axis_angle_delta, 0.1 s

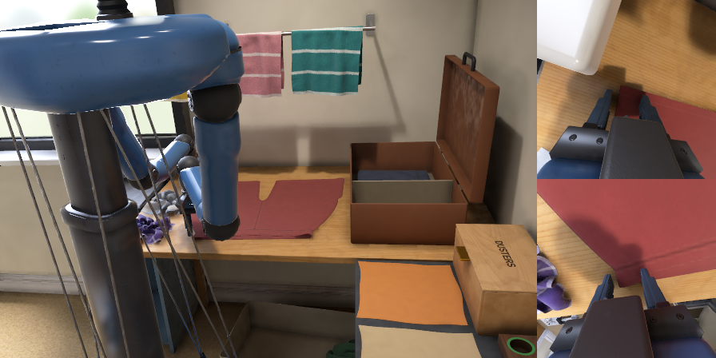R 296 107 781, -6 -6 -100, 44 -90 3, 50. L 630 406 778, 37 19 -91, 54 -84 4, 50. Base. Camera -696 -872 1516, 76 52 -38, 54 -84 -8

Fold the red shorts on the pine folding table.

right position: 0.0 -0.1 -0.4; rotation: -0.27 0.96 0.05 0.5
left position: 0.0 0.0 -0.1; rotation: 0.79 0.56 0.26 0.1
base: 0.0 0.0 0.0
